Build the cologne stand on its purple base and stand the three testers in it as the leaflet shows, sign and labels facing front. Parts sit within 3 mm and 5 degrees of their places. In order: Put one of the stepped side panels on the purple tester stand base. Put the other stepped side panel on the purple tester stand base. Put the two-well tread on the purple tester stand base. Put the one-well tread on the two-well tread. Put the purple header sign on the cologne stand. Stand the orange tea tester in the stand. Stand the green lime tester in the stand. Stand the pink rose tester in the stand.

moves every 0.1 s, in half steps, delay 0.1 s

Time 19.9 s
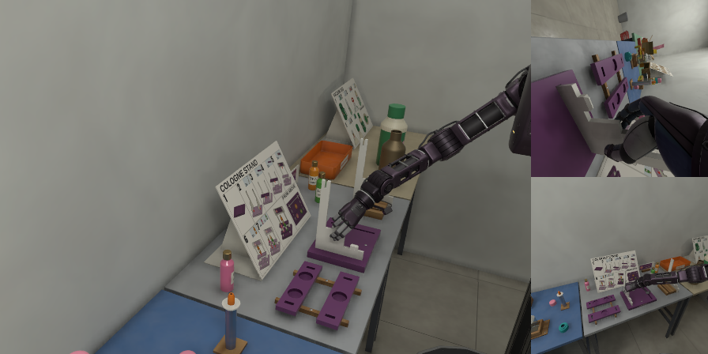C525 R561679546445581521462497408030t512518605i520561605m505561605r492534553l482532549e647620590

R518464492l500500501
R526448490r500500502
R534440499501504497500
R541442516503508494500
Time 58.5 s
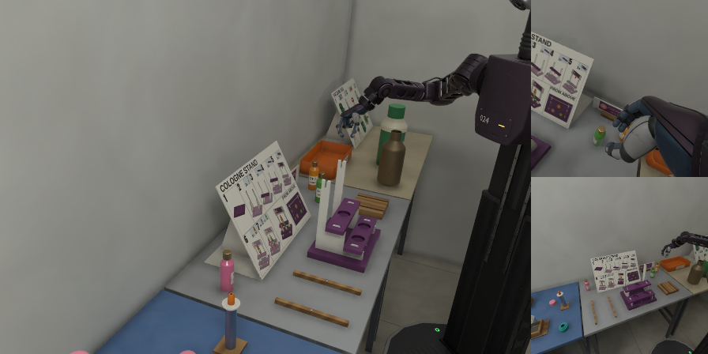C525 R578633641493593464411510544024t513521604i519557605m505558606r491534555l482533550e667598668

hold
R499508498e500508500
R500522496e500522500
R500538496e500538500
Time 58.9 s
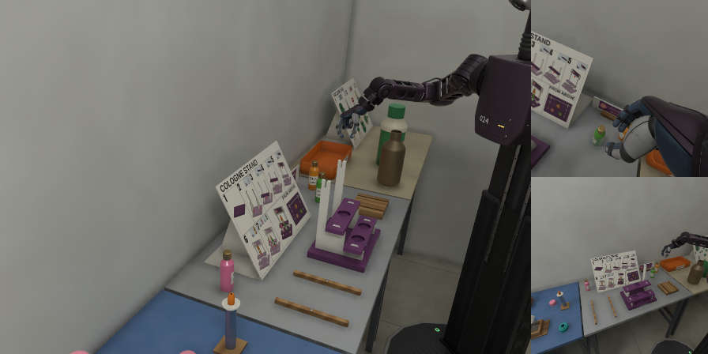C525 R578635642493593464411510544024t513521604i519557605m505558606r491534555l482533550e667598668

R501548497e502546499
R499552498e502548499
R499548498e500546500
R499536498e498542501
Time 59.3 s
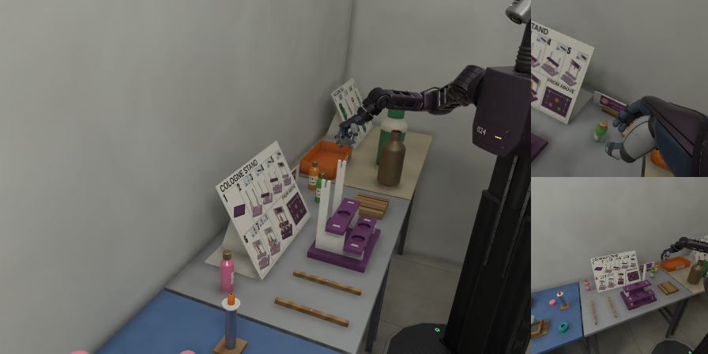C525 R578646642493593464411510544024t513521604i519557605m505558606r491534555l482533550e667609668

R501520497e499528503
hold
hold
hold
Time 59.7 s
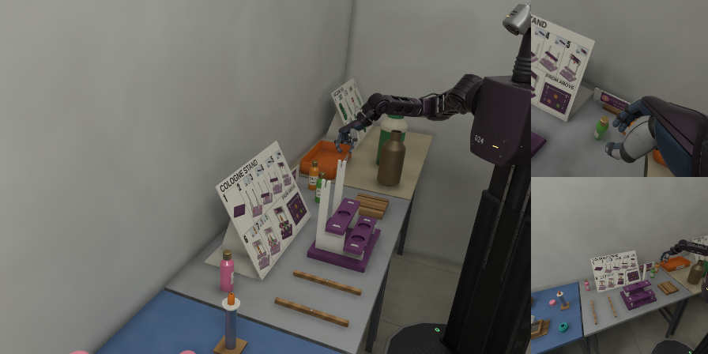C525 R578648642493593464411510544024t513521604i519557605m505558606r491534555l482533550e667613668

hold
hold
R489502509499496498500
R476508518497490499500
R456518532496488500500
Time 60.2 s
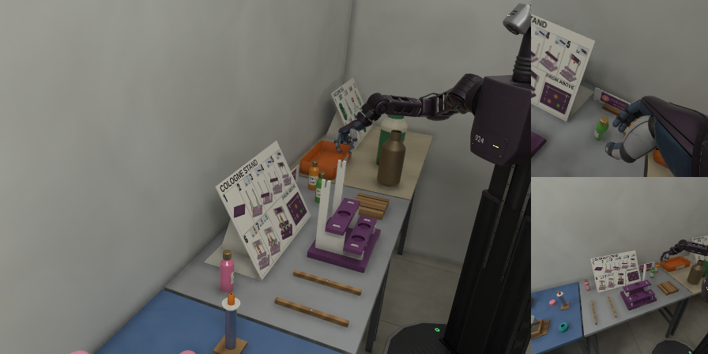C525 R577648643494593464410511542024t513521604i519557605m505558606r491534555l482533550e665612669

R441530538494488501500
R425540538497494506500
R414548535501500513500
R407548530503504514500
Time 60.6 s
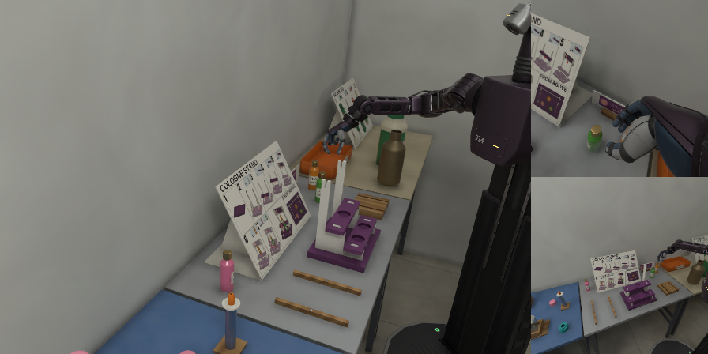C525 R567654650495591460407511536024t513521604i519557605m505558606r491534555l482533550e658610670

R404544525507506512500
R403534519509506508500
R404526513510506506500
R412522511508504502500
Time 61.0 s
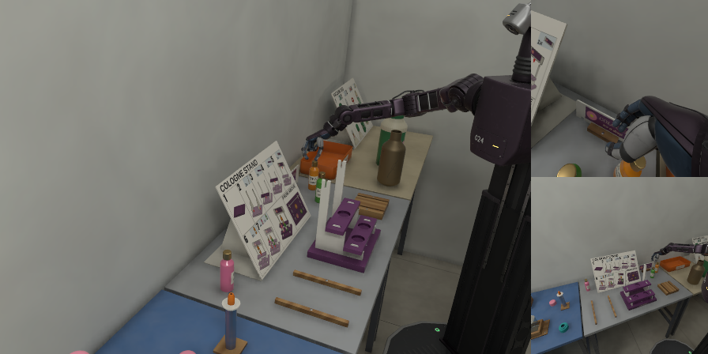C525 R547663656488592463408503538024t513521604i519557605m505558606r491534555l482533550e641610667

R421526506507504500500
R445530497507502500500
R473528490
R494522490
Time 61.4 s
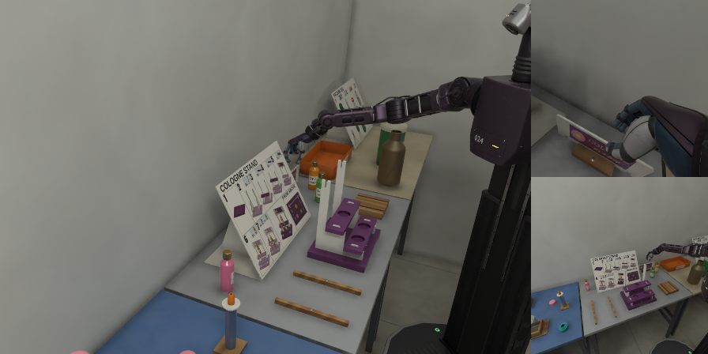C525 R532669658486594468409501541024t513521604i519557605m505558606r491534555l482533550e625615658

R501510495
hold
hold
R501500497
Rt500502500i500499500m500497500
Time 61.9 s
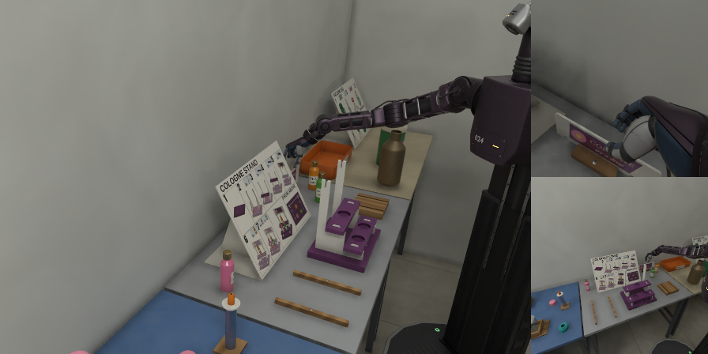C525 R531672657486594469409500541024t513521604i519557605m505558606r491534555l482533550e624617656

R501508497t500504499m500498499
R500518493t500501500m500498500
R499532491498500501500t500504500i500496500m500495500
R499542489
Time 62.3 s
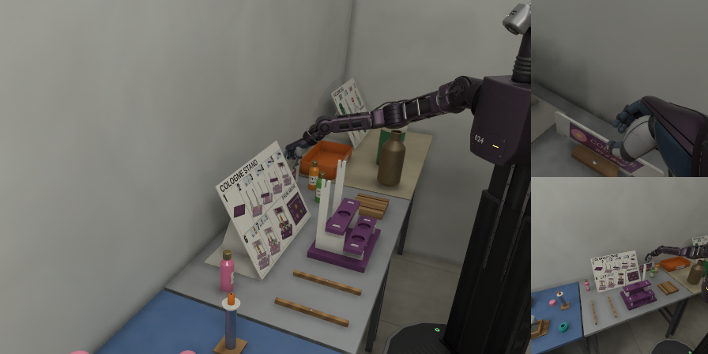C525 R530674657486594469409500541020t513524604i519556605m505555605r491534555l482533550e624618655

R499538491t500504500i500496500m500495500
R499528491t500504500i500496500m500494500
R500516496t500504500i500496500m500494500
Rt500504500i500496500m500494500
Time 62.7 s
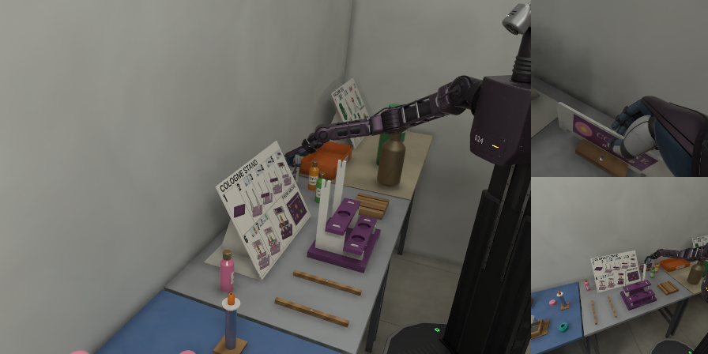C525 R530681655486594468409500541011t513527604i519552605m505550606r491534555l482533550e622622651

R502502499t500504500i500496500m500494499
Rt500504500i500496500
R502502496t500499500i500495500m500499499
Ri500495500
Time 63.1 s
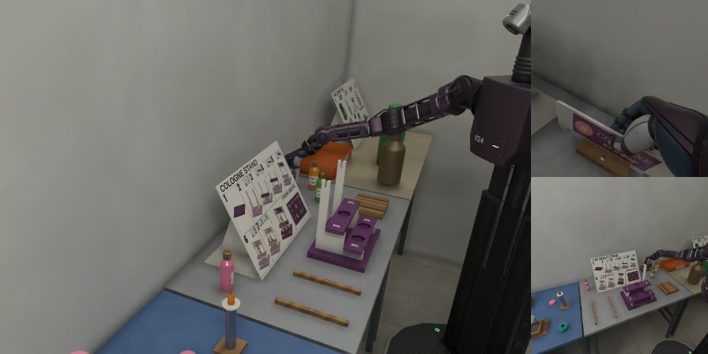C525 R530682655486594468409500541002t513530605i520547605m505544606r491534555l482533550e621623650

Rt500503499i500499500m500498499
Rt500509498i500499499m500496499r500500499l501500499
R502498499t501513496i499498498m500495498r500500497l501500498
R502494499t501511497m499495498
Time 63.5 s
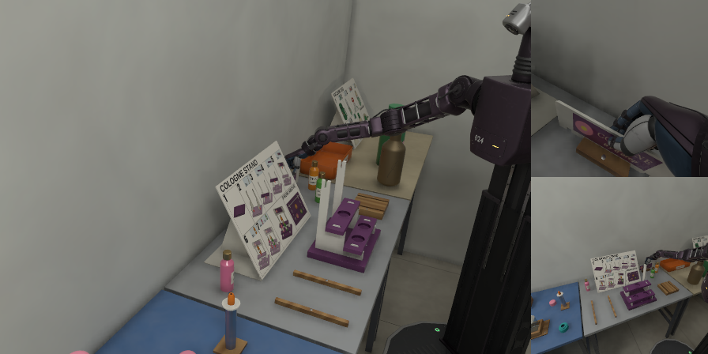C525 R530683655486594468409500541001t513530605i520544605m506544605r491534555l482533550e621623650

R502484499i499496498l501500498
R501470497m499494497r500500498l501500498
R502454496r500500498
R500446500501500502500i499497499r500500498l500500498
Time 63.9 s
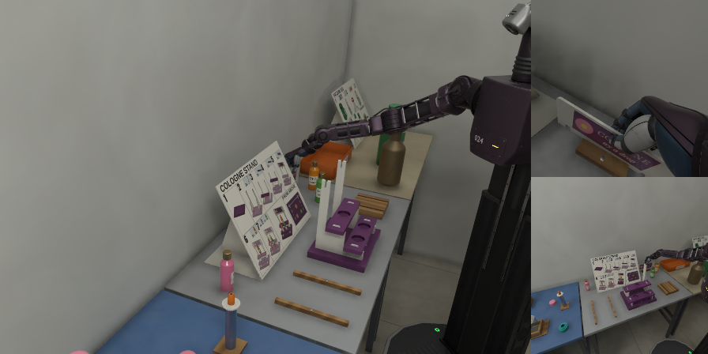C525 R530679655486594468409500541000t513532605i520544605m505544606r491534552l483533547e623621652

R493448508501498502500
R489460513501496502500r500500498l500500498
R492480518501498502500
R498496517
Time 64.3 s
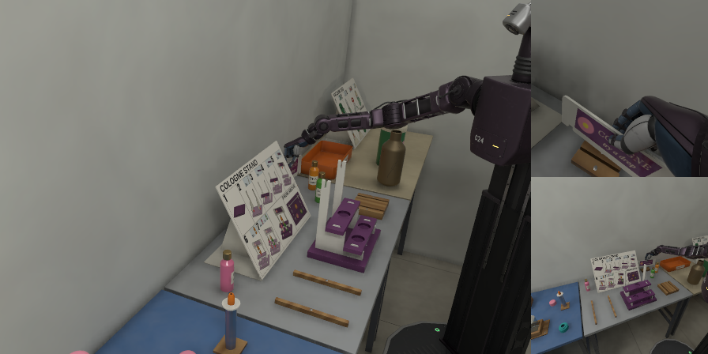C525 R528670657485594469408499539000t513532605i519545605m506544605r492534550l482533545e622617655

R501500511501502502500t500509497r500501498l500501499
hold
R503498498
hold
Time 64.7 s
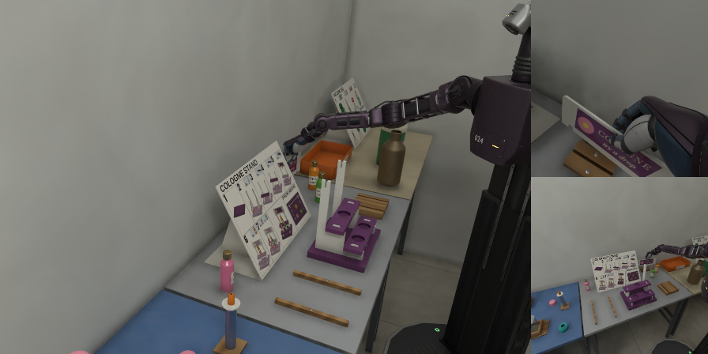C525 R528670660484594469408498540000t513532605i519545605m506544605r492534548l482534544e622617655

hold
R502494499e496490500
R502484499e496480500
R501470497e497468499
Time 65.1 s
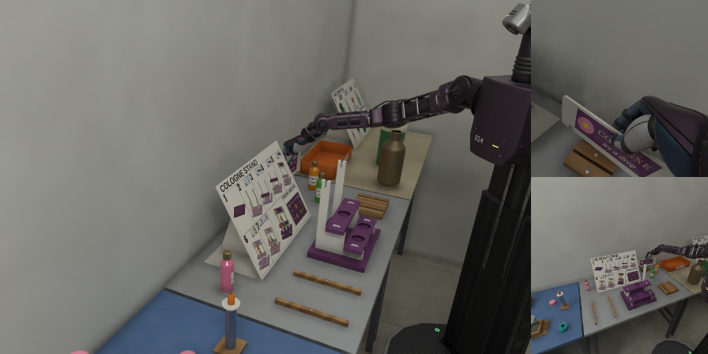C525 R528670660484594469408498540000t513532605i519545605m506544605r492534548l482534544e622615655

R502456496e498460501
R502444496e499452503
R503440498e500448504
R503446498e498452501
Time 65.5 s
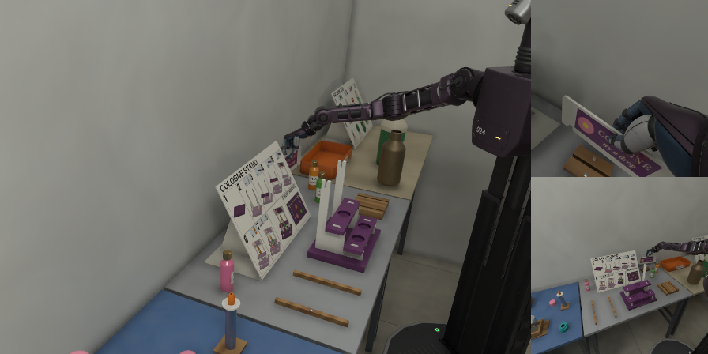C525 R528662659484594469408498540000t513532605i519545605m506544605r492534548l482534544e622609655

R503450498e499454498
R501454497e498454497
R501456497e496456498
R503454498e497456499
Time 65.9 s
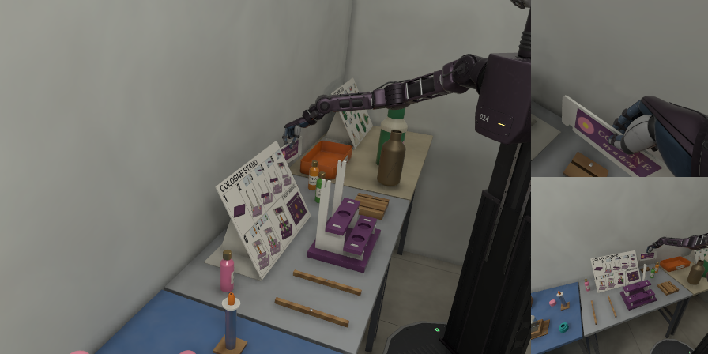C525 R528651659484594469408498540000t513532605i519545605m506544605r492534548l482534544e622596656

R503452498e499456498
R503448498e499452498
R502450496e497452499
R501452497e497452499
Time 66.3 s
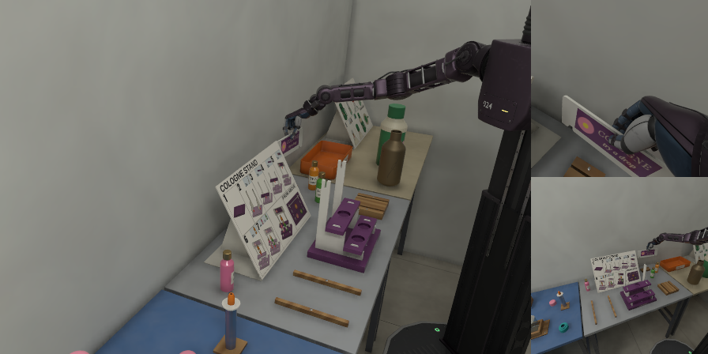C525 R528642660484594469408498540000t513532605i519545605m506544605r492534548l482534544e622589656

R501456497e496458498
R502464499e497462495
R503476498e496472493
Rt499509497r500501499l500501499e497488495
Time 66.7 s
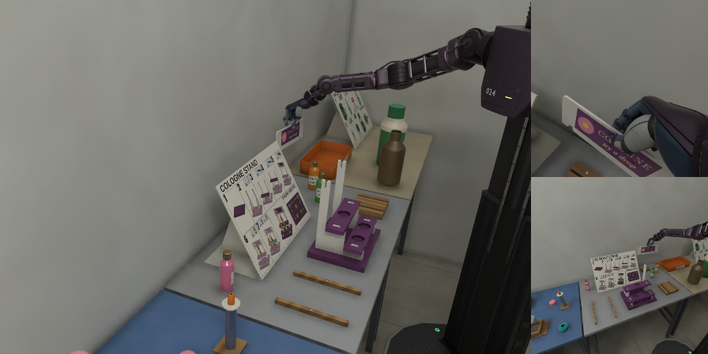C525 R528634660484594470408498540000t513532605i519545605m506544605r492534548l482534544e622580655

hold
R501498497
hold
hold
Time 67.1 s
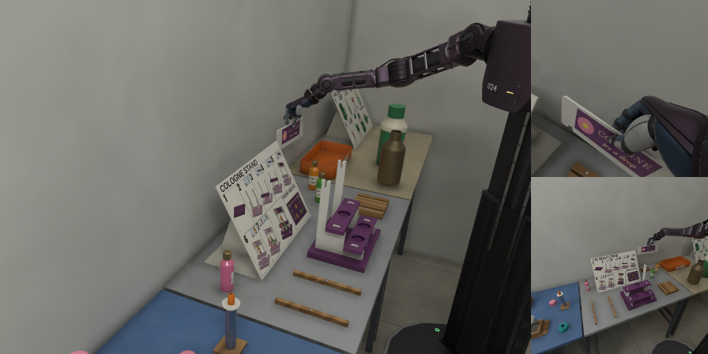C525 R528633660484594469408498540000t513532604i519545605m506544605r492535547l482535543e622579655

hold
B496504500
B488512500
B477521500
B468530500
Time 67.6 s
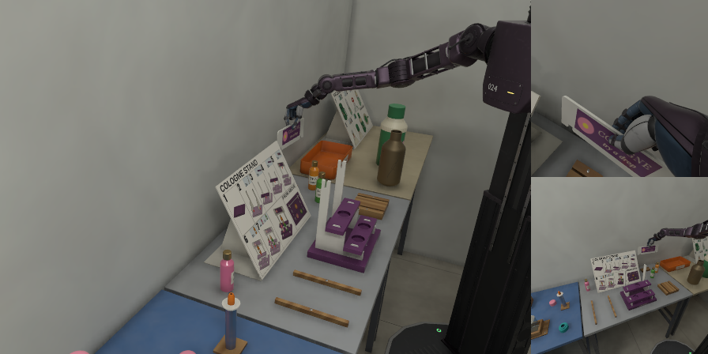C525 R530634659485594469408498540000t513532604i519545605m506544605r492535547l482535543e625579654

B461537500
B457541500
B456542500
B457541500
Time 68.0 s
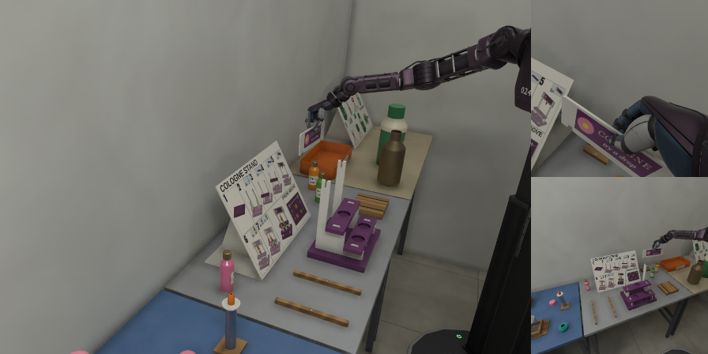C525 R554632648484594470408497540000t513532604i519545605m506544605r492535547l482535543e651579642

B461537500
B468531500
B476523500
B486513500
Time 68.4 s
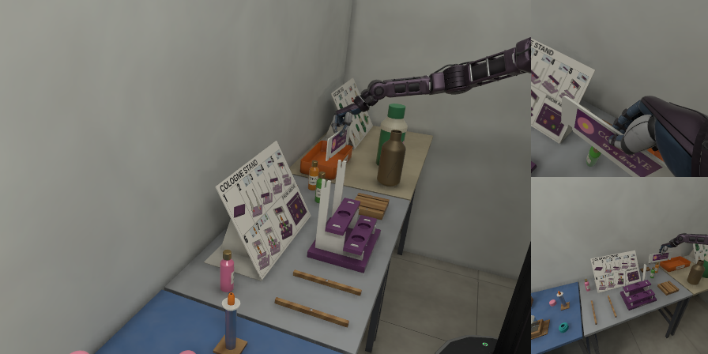C525 R573632640484594469408497540000t513532604i519545605m506544605r492535547l482535543e666579636

hold
R493504500499500498500
hold
hold
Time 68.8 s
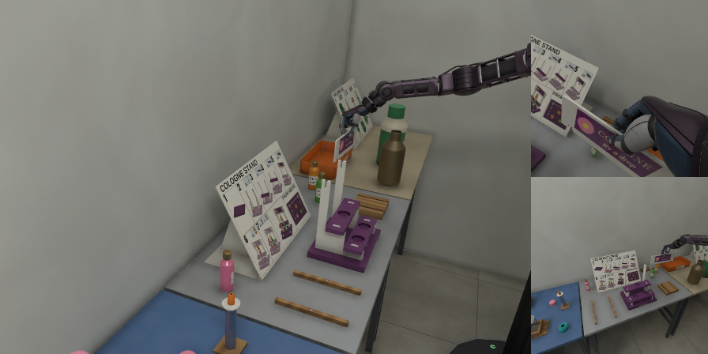C525 R576633639485594469408498540000t513532604i519545605m506544605r492535547l482535543e670579634

hold
hold
hold
hold
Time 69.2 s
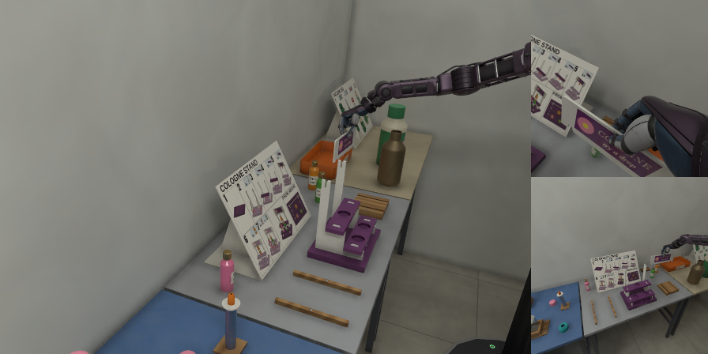C525 R577632638484594469408498540000t513532604i519545605m506544605r492535547l482535543e671579634

hold
hold
hold
R498492485
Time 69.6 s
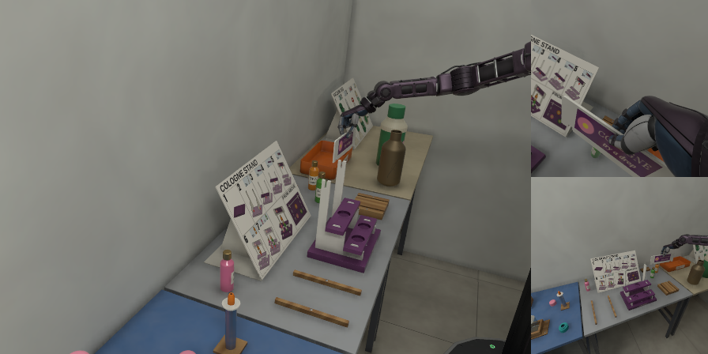C525 R577633639485594469408498540000t513532604i519545605m506544605r492535547l482535543e671579634

R490488471
R481480451
R475474436
R468468419500498500500
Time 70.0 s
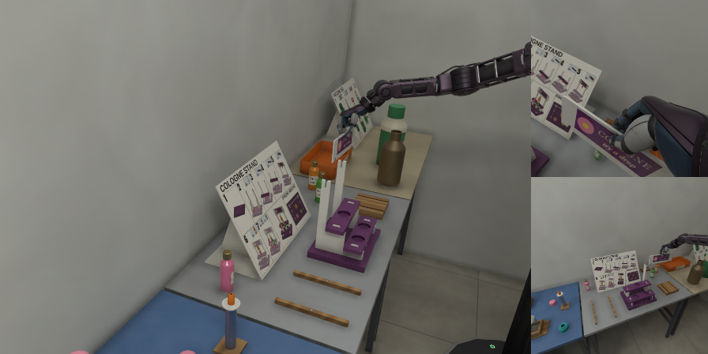C525 R574630632484594469408498540000t513532604i519545605m506544605r492535547l482535543e668579632

R463464408
R460462403501498502500
R461462400501498502500
R464462401
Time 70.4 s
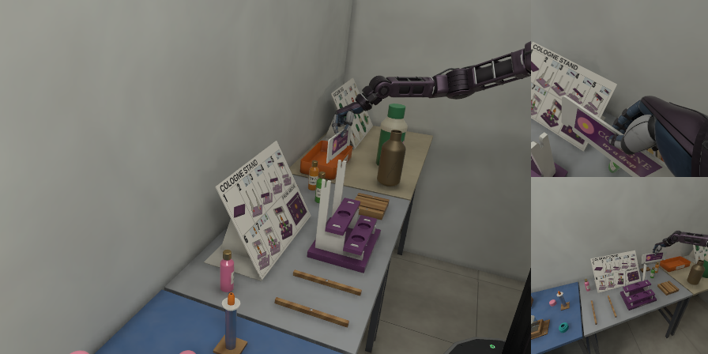C525 R567624617485594469408498539000t513532604i519545605m506544605r492535547l482535543e663580627

R470462400500498500500
R476464398
R483466397501496502500
R490472395502494503500
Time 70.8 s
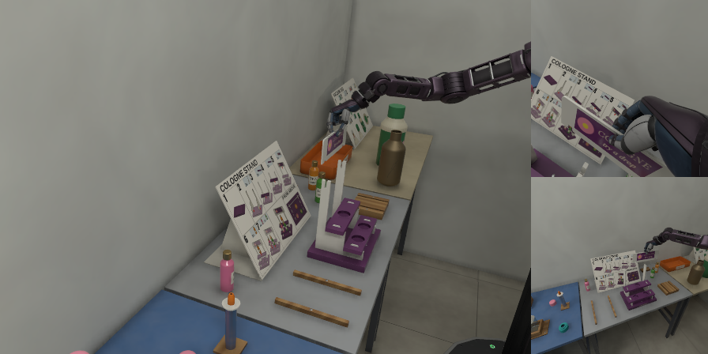C525 R559616594485594469407498538000t513532604i519545605m506544605r492535547l482535543e653582614

R498482395502494503500
R502500407503492501500
R505514428503492501500
R506524458500494500500
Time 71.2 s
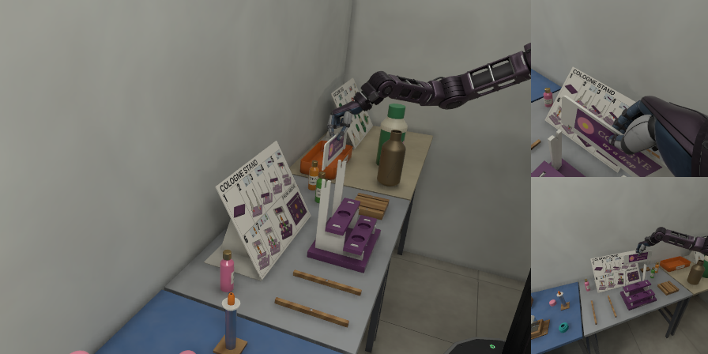C525 R558614576485594470406496534000t513532604i519545605m506544605r492535547l482535543e650583606

R504524484
R503516498
R504508500
hold
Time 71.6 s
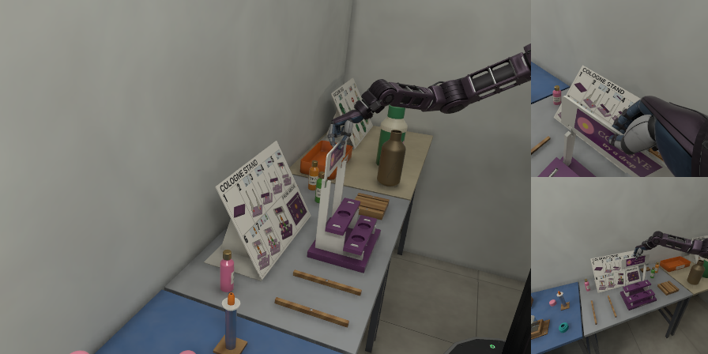C525 R558618571486594470405496531000t513532604i519545605m506544605r492535547l482535543e650585603

R503498498
hold
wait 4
R504496500
hold
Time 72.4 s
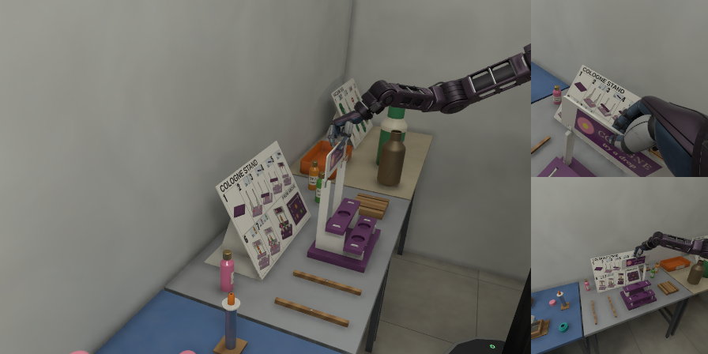C525 R558619571486594470405496531000t513532604i519545605m506544605r492535547l482535543e650585603

hold
hold
R502500499501500502500
R502504499
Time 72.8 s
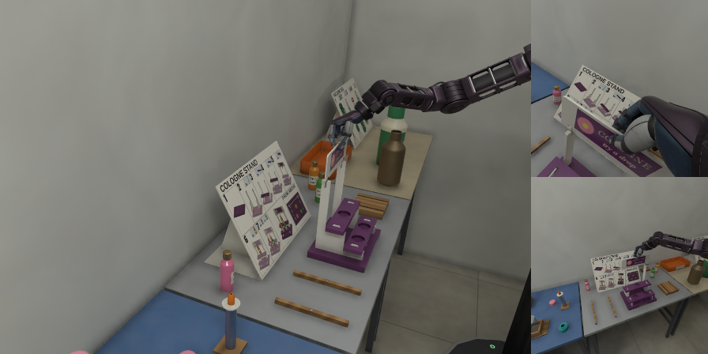C525 R558619571485594470405495531000t513532604i519545605m506544605r492535547l482535543e650585603

R502508499503502501500
R502508499
R503508498
R503508498
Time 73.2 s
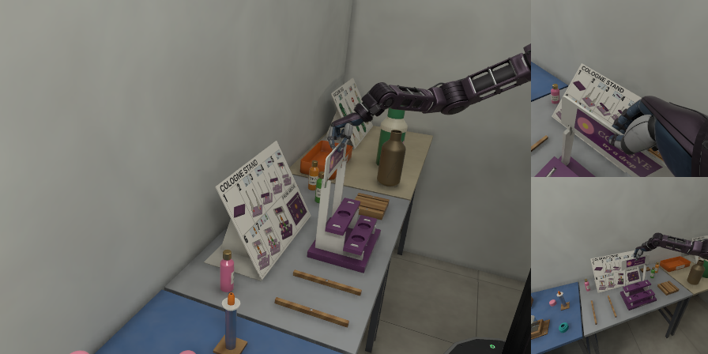C525 R558621571485595471405495532000t513532604i519545605m506544605r492535547l482535543e650586602

R503508498
R502508499
R502508499
R503508498
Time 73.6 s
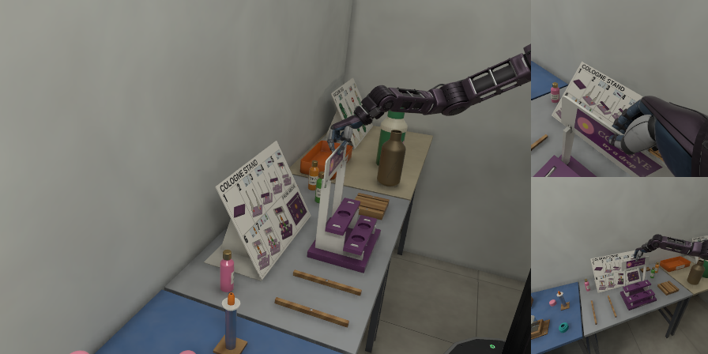C525 R558623571485595471405495532000t513532604i519545605m506544605r492535547l482535543e650587602

R503508498
R503508498
R503508498
R503510498
